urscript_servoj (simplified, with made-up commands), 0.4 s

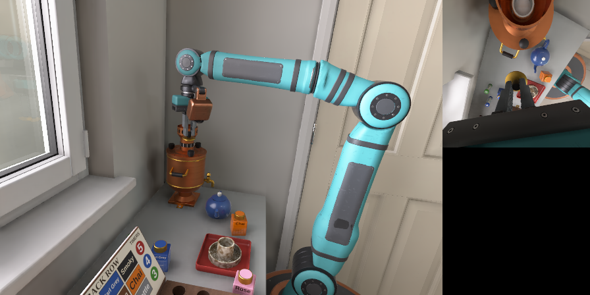R joints -20 -11 99 0 92 -133, 514 161 332, 0 0 -100, -46 -89 0, 14. Camera -66 806 558, 54 -79 -30, -81 -58 8
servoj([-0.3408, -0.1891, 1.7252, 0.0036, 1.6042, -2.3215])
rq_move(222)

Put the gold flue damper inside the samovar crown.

servoj([-0.1721, -0.0947, 1.5405, -0.0013, 1.6909, -2.3960])
rq_move(255)
